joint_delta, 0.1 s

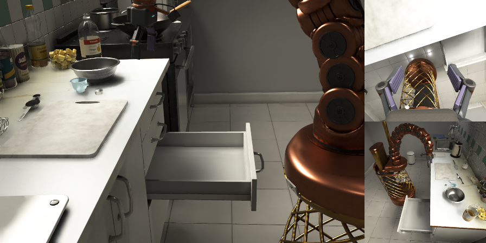R joints 34 10 -6 17 11 25 -14, 568 -253 1057, 11 -5 -99, -27 -96 2, 87. Torso joints 577. Camera 327 895 1336, 11 -91 -39, -99 -10 -5

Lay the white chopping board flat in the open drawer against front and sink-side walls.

R472514479480525506584496
